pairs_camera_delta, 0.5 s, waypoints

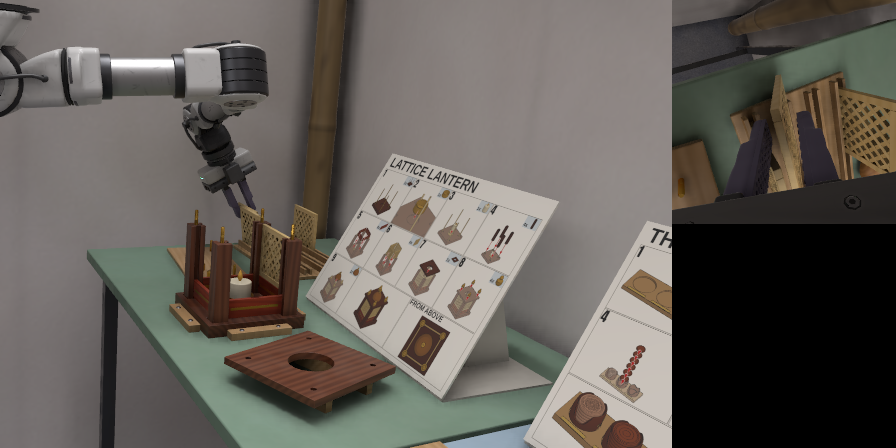R -199 -33 1611, 33 84 43, 80 -49 35, 22. Base. Camera 420, 9 -97 -22

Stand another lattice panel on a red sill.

position x=+0 y=+1 z=+0 rotation rx=+0.0 ry=-0.1 rz=+0.0 grip=-22 | base forward=+0 left=+0 turn_left=+0.0
